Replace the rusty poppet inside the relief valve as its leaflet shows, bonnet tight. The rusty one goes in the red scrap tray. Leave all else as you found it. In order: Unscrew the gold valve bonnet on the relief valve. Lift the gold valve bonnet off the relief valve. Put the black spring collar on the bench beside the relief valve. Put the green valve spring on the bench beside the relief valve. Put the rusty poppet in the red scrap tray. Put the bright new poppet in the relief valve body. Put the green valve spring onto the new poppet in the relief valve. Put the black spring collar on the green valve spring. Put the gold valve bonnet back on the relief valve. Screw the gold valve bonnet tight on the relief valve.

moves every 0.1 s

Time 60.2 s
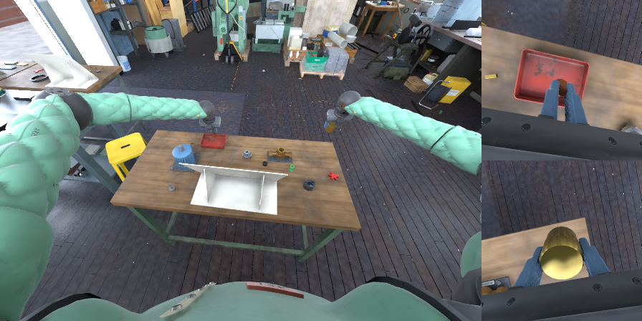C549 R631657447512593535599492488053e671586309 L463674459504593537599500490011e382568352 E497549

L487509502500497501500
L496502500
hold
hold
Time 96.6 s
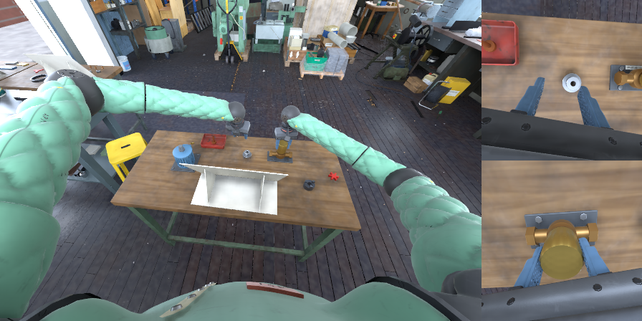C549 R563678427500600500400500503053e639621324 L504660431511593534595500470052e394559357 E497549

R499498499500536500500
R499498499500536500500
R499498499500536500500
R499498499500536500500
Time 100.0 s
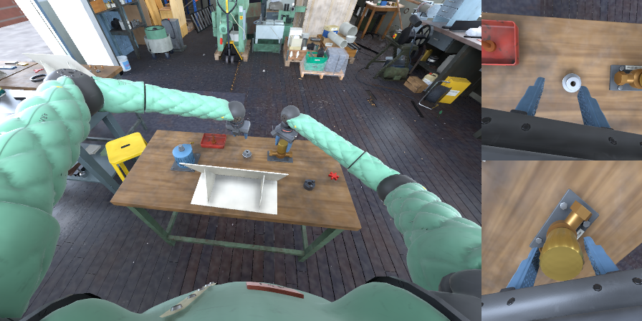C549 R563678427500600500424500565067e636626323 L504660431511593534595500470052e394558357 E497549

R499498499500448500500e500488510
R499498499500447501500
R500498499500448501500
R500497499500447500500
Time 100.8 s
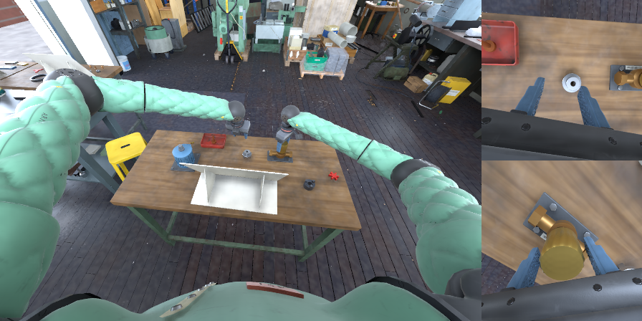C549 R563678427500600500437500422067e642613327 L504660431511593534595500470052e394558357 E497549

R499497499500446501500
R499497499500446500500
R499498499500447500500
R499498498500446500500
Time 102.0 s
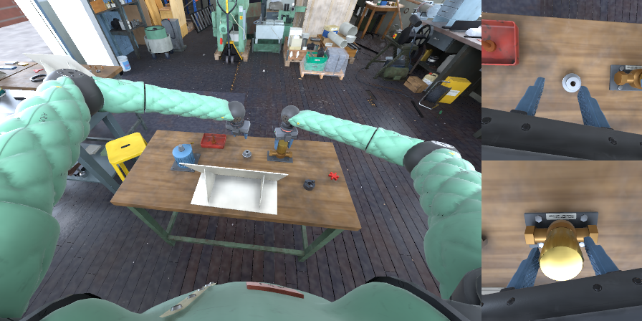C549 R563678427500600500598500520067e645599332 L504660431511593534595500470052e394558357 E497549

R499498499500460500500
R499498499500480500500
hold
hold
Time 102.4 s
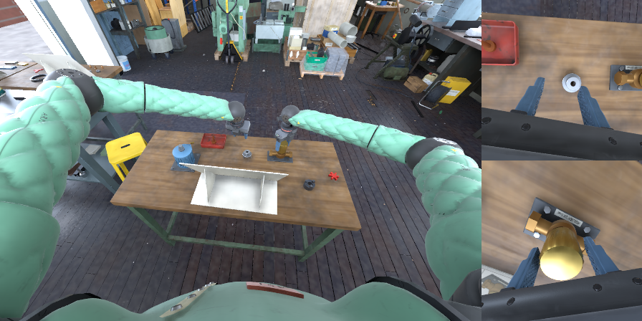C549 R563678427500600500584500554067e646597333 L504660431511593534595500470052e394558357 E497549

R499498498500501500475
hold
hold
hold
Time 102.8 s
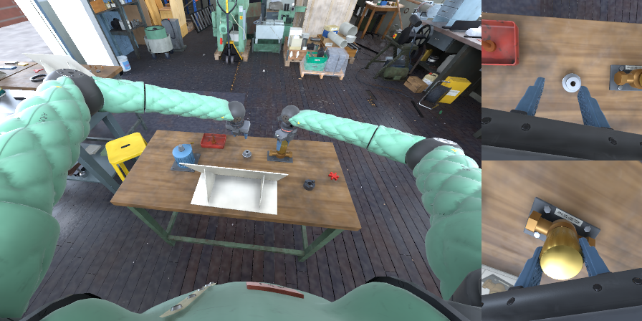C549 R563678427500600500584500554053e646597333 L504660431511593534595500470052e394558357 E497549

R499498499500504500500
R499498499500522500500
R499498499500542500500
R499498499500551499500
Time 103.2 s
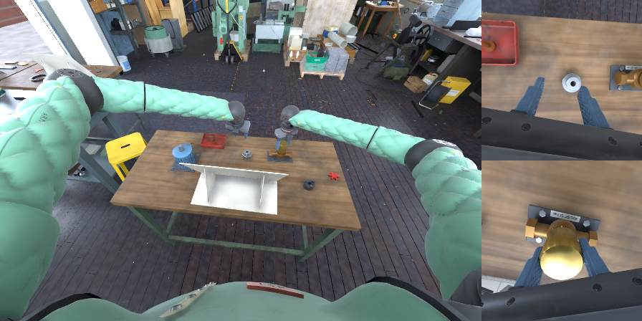C549 R563678427500600500597500523053e646598332 L504660431511593534595500470052e394558357 E497549

R499498499500552499500
R499498499500552500500
R499498499500553500500
R500498499500553500500
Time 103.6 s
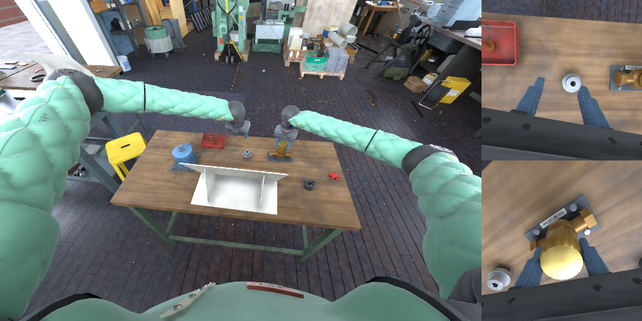C549 R563678427500600500585500447053e645602331 L504660431511593534595500470052e394558357 E497549

R499498499500554500500
R499498499500553500500
R499498499500553500500
R499498499500554500500
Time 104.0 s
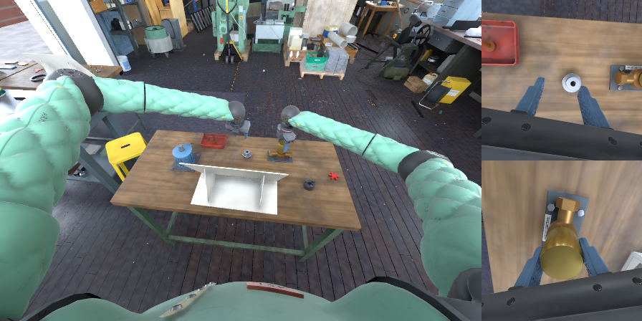C549 R563678427500600500519500402053e644607329 L504660431511593534595500470052e394558357 E497549

R500498499500553500500
R500498499500553500500e487518500
R500498499500552500500
R499498499500553500500
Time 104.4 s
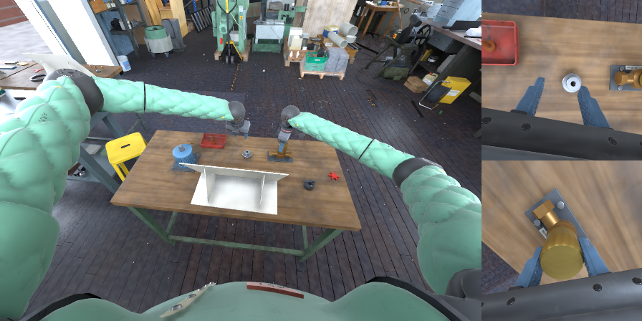C549 R563678427500600500443500418053e642613327 L504660431511593534595500470052e394558357 E497549

R499498499500554500500
R499498499500553500500
R499498498500553500500
R499498498500553500500
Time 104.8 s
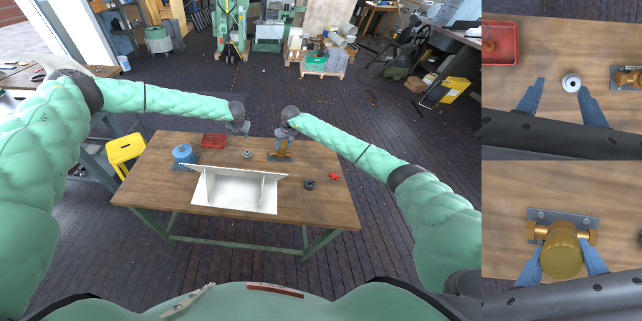C549 R563678427500600500401500485053e640619325 L504660431511593534595500470052e394558357 E497549

R499498498500552500500
R499498498500552500500
R499498498500553500500
R499498499500552500500e481520499
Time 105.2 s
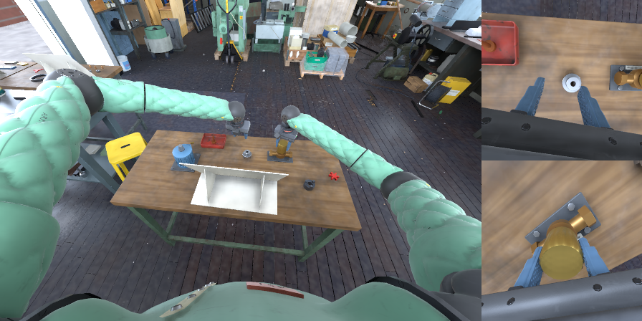C549 R563678427500600500420500560053e637625322 L504660431511593534595500470052e394558357 E497549

R499497499500553500500
R499497499500553500500
R499497499500553500500
R499497499500552500500
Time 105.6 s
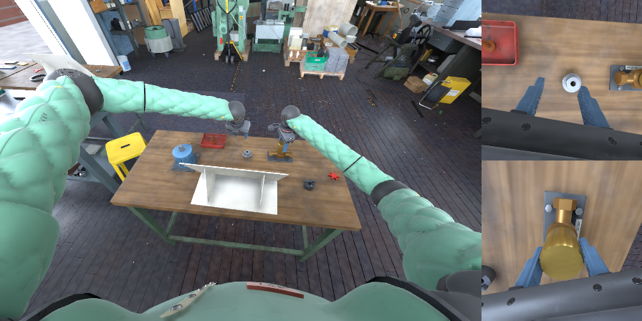C549 R563678427500600500489500599053e631634319 L504660431511593534595500470052e394558357 E497549

R499497499500552500500
R499497499500553500500e474521498
R499497499500549500500
R499497499500531500500
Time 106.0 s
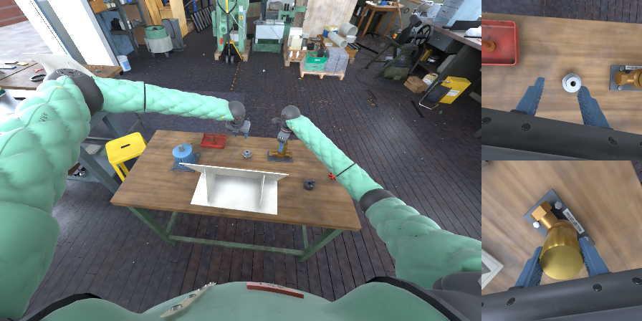C549 R563678427500600500562500579053e624643316 L504660431511593534595500470052e394558357 E497549

hold
hold
hold
R499497499500500500514
hold
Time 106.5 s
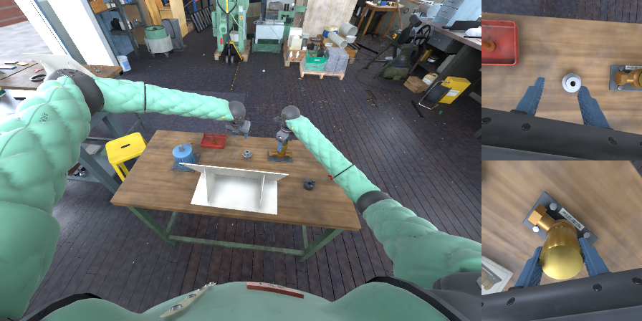C549 R563678427500600500569500572053e623643316 L504660431511593534595500470052e394558357 E497549

hold
hold
R499499498500496500500
R499499499500478500500
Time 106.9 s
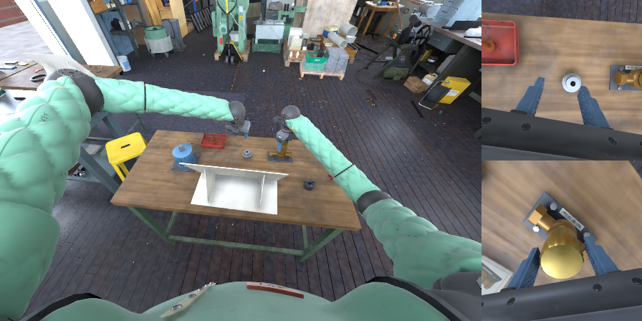C549 R563678427500600500567500574067e623643317 L504660431511593534595500470052e394559358 E497549

R499498499500458500500
R499498499500449500500
R500498499500448501500
R500498498500447501500
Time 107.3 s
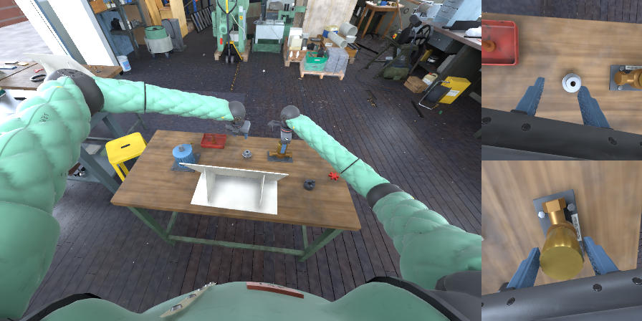C549 R563678427500600500503500600067e630635319 L504660431511593534595500470052e394559357 E497549

R499497498500447500500
R499497499500447500500
R499498499500448500500
R499498499500448501500e501487510
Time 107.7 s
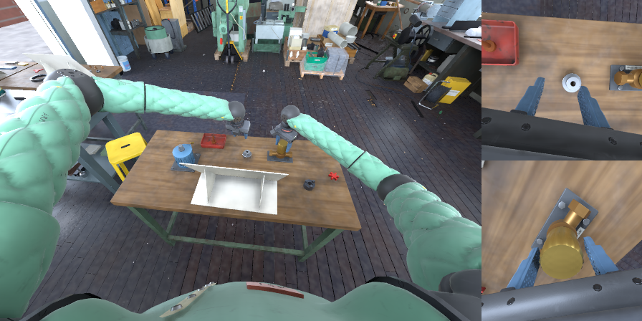C549 R563678427501600500429500571067e636626323 L504660431511593534595500470052e394559357 E497549

R499498499500448501500
R499498499500446500500
R499498499500447500500
R499497499500447500500
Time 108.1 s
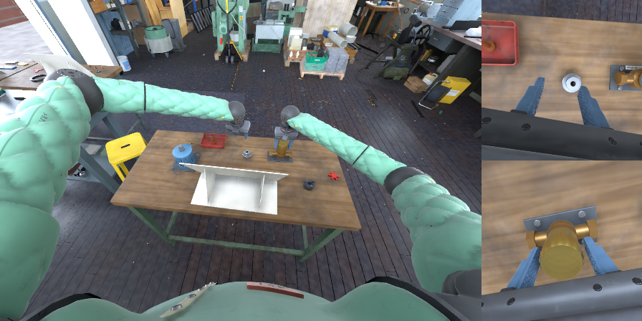C549 R563678427500600500400500498067e639620325 L504660431511593534595500470052e394559357 E497549

R499498498500448500500
R499498499500448501500
R500497499500446501500
R500498499500447500500
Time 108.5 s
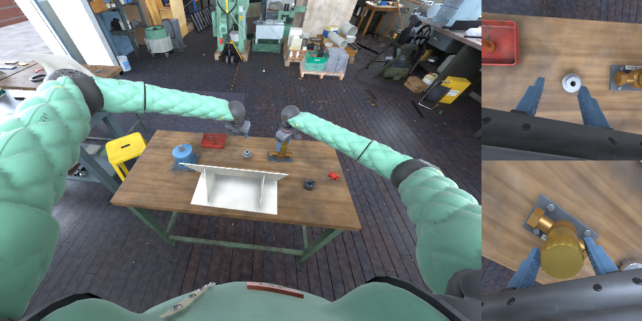C549 R563678427500600500431500427067e642613327 L504660431511593534595500470052e394558357 E497549

R499498499500447500500
R498498499500447500500
R499497499500448500500
R500498498500448500500e495495508
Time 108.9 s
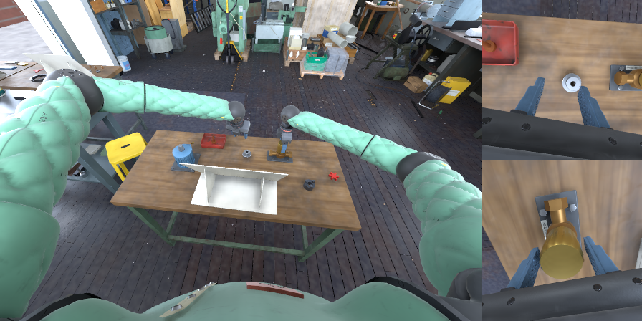C549 R563678427500600500505500400067e644607329 L504660431511593534595500470052e394558357 E497549

R500498499500447501500
R499499499500448500500
R499497499500446500500
R498498499500447500500
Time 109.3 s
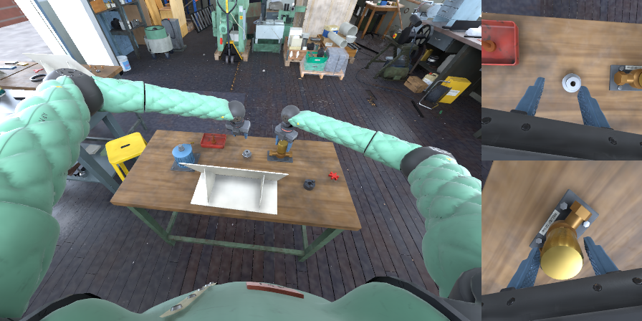C549 R563678427500600500576500435067e645603331 L504659431511593534595500470052e394558357 E497549

R499498499500447500500
R499498499500448500500
R499498499500447500500
R499498499500448500500
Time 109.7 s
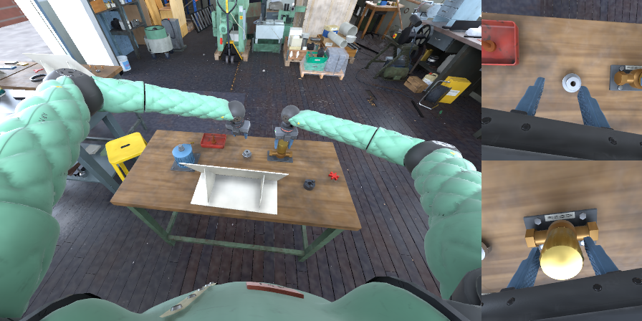C549 R563678427500600500600500510067e646598332 L504660431511593534595500470052e394558357 E497549

R499498498500452500500
R499498499500469500500
hold
R499498498
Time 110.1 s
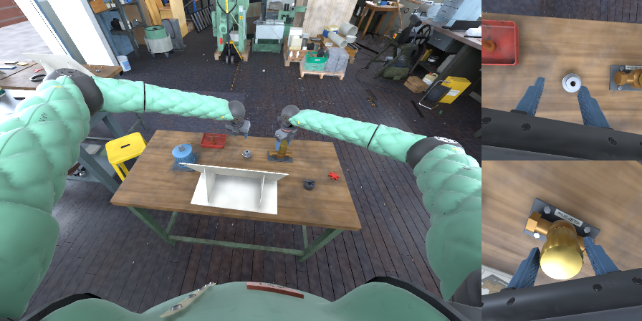C549 R563678427500600500584500554067e646596333 L504660431511593534595500470052e394558357 E497549

hold
hold
hold
R499498499500500500476
hold
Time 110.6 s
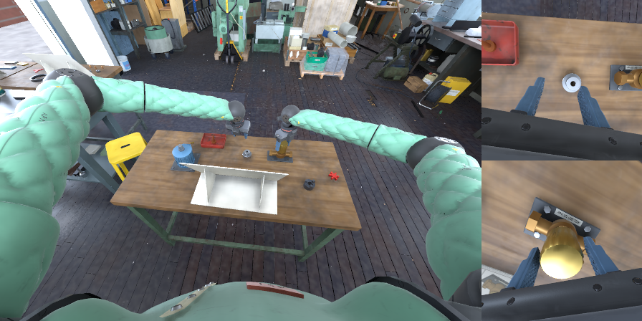C549 R563677427500600500584500554067e646596333 L504659431511593534595500470052e394558357 E497549

hold
hold
hold
hold
R500498499500512499500
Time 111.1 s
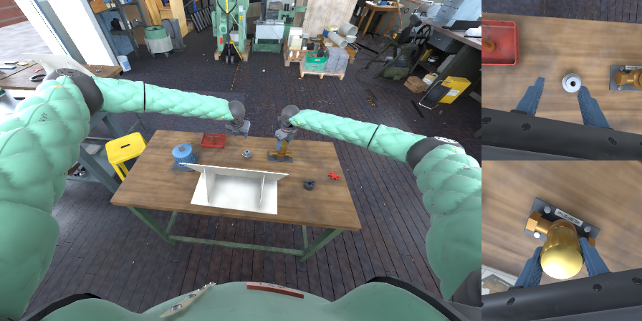C549 R563677427500600500584500554053e646596333 L504659431511593534595500470052e394558357 E497549

R499498499500533499500
R499499499500548500500
R499499499500552500500
R500499499500553500500
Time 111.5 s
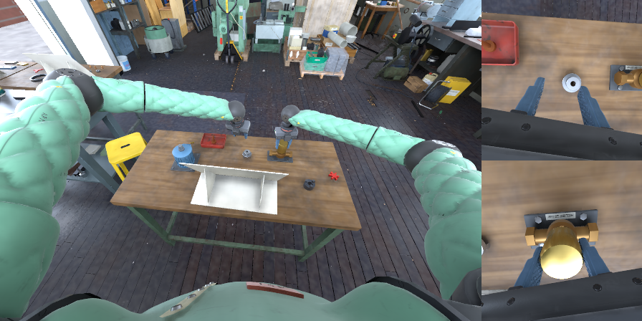C549 R563677427500600500600500494053e645599332 L504659431511593534595500470052e394558357 E497549

R499499499500553500500
R499499499500553500500
R499499499500554500500
R499499499500552500500
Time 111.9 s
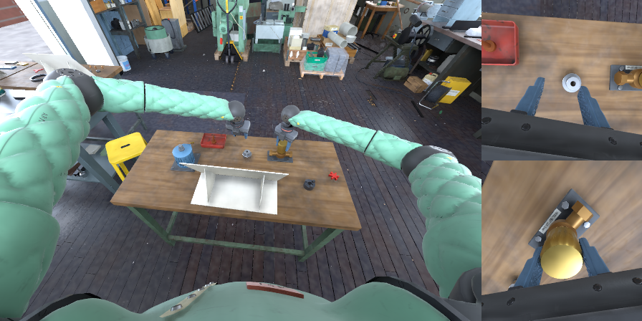C549 R563678427500600500565500424053e645603331 L504659431511593534595500470052e394558357 E497549

R499499499500554500500
R499499499500553500500e488517500
R499499499500553500500
R500499499500552500500
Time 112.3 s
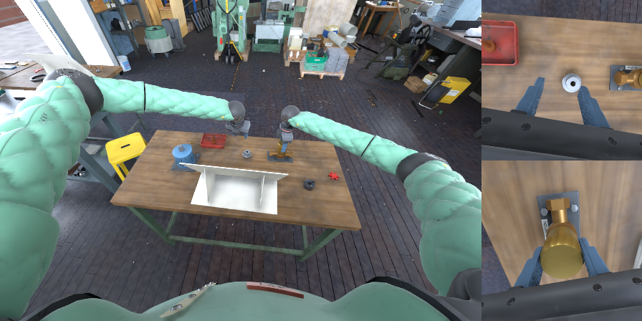C549 R563678427500600500490500400053e643609328 L504660431511593534595500470052e394558357 E497549

R500499499500553500500
R499499499500553500500
R499499499500552500500
R499499499500553500500
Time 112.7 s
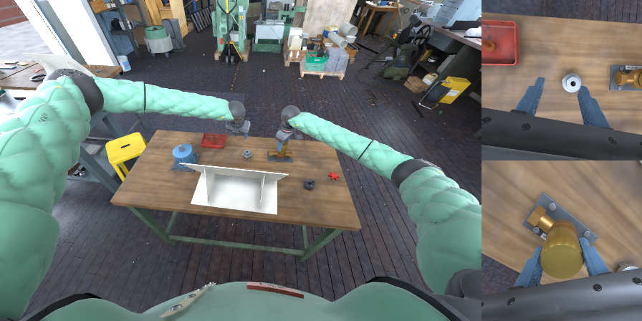C549 R563678427500600500422500438053e642614327 L504660431511593534595500470052e394558357 E497549

R499499499499553500500
R499499499500554500500
R499499499500552500500e484519499
R499499499500553500500
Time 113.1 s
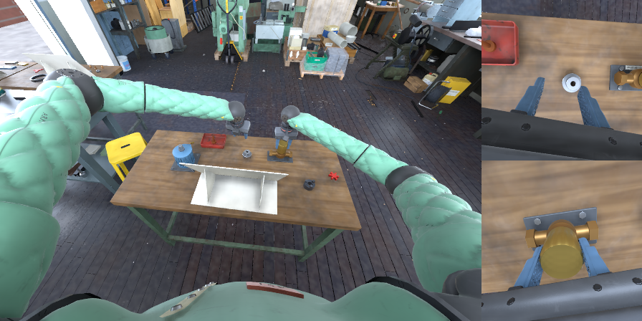C549 R563678427500600500401500513053e639621324 L504660431511593534595500470052e394558357 E497549

R499499499500553500500
R499499499500552500500
R499499499500553500500
R499499499500553500500
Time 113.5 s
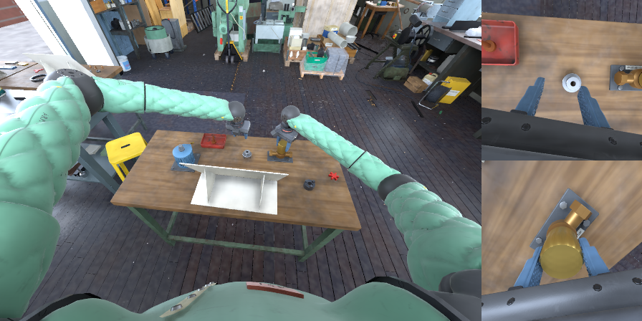C549 R563678427500600500440500580053e635628322 L504660431511593534595500470052e394559357 E497549

R499499499500554500500
R499499499500553500500e478521498
R499499499500553500500
R499499499500553500500
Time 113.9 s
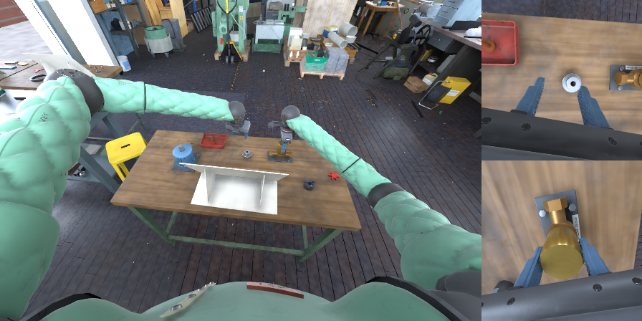C549 R563678427500600500518500598053e629636319 L504660431511593534595500470052e394559357 E497549

R499499499500552500500
R499499499500541500500
R499499499500519500500
hold
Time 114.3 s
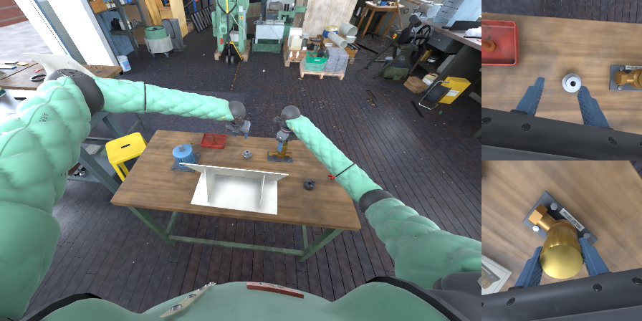C549 R563678427500600500568500574053e624642317 L504660431511593534595500470052e394559358 E497549

hold
R499499499500499500515
R499499499500499500513
hold
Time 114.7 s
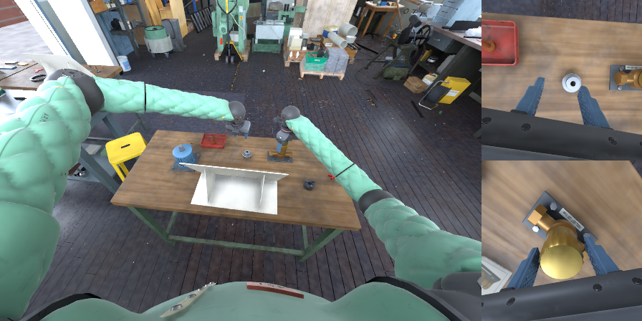C549 R563678427500600500568500574068e624642317 L504660431511593534595500470052e394559358 E497549

hold
R499497498500497500500
R499497498500478500500
R499498499500458500500
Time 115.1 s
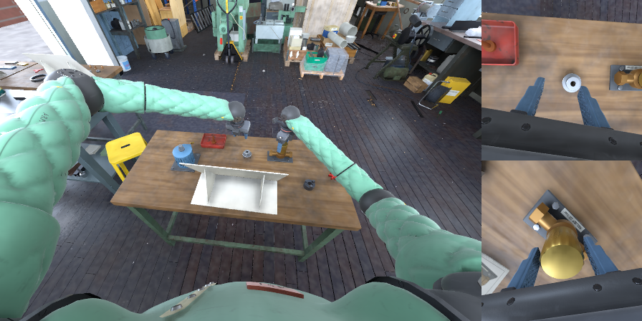C549 R563678427500600500557500582066e625641317 L504660431511593534595500470052e394559358 E497549

R500498500500449500500
R499498499500449501500
R500498499500449501500e506484511
R499498499500447500500
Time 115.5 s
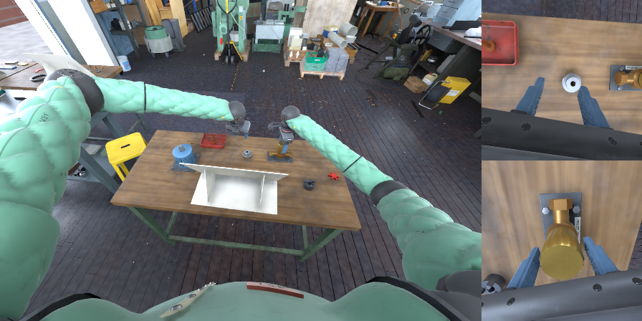C549 R563678427500600499483501599066e632632320 L504660431511593534595500470052e394559357 E497549

R499497499501447500500
R499497498500449500500
R499498499500449500500
R499498499500448501500
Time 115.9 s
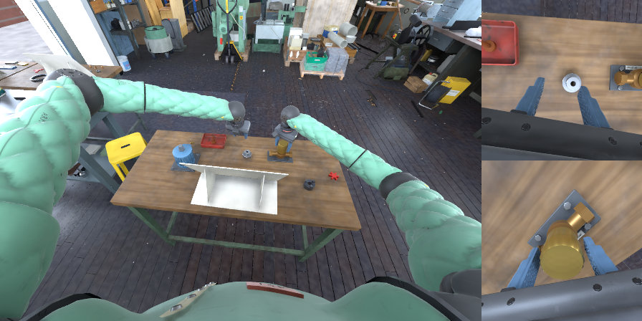C549 R563678427501600500418501557066e637624323 L504660431511593534595500470052e394558357 E497549

R499498499500448501500
R500497499500449500500
R499498499500448500500
R499498499500448500500
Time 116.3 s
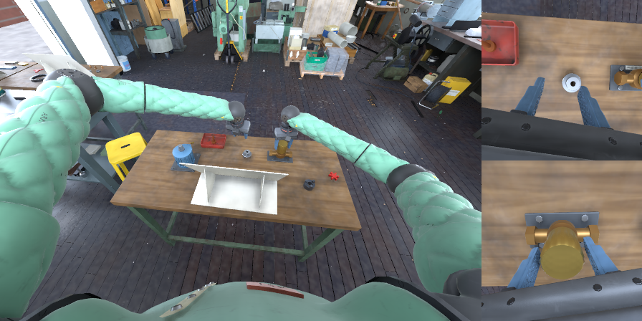C549 R563678427500600500402500481066e640617326 L504660431511593534595500470052e394558357 E497549

R499498499500448500500e496492509
R499497499500448501500
R499498498500448501500
R500497499500448500500
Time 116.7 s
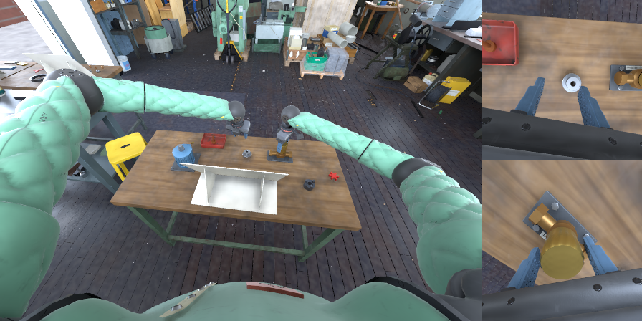C549 R563678427500600500444500417066e643612327 L504660431511593534595500470052e394558357 E497549

R499498499500448500500
R499498499500448500500
R499499499500448500500
R499498499500449500500
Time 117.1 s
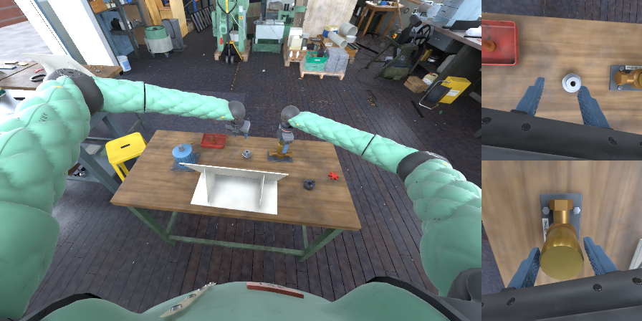C549 R563678427500600500519500402066e644606329 L504660431511593534595500470052e394558357 E497549

R499498499500448500500
R499497499500452500500
R499498499500470500500
R499498499500489500500
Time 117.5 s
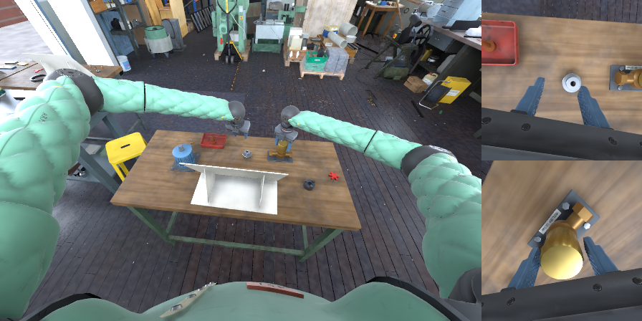C549 R563678427500600500575500434066e645602331 L504660431511593534595500470052e394558357 E497549

hold
hold
R499498498500501500477
hold
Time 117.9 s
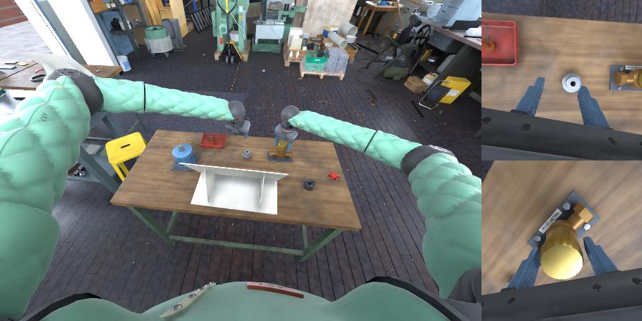C549 R563678427500600500576500435064e645602331 L504660431511593534595500470052e394558357 E497549

R499498499500500500500
hold
R499498499500503500500
R499498499500519500500
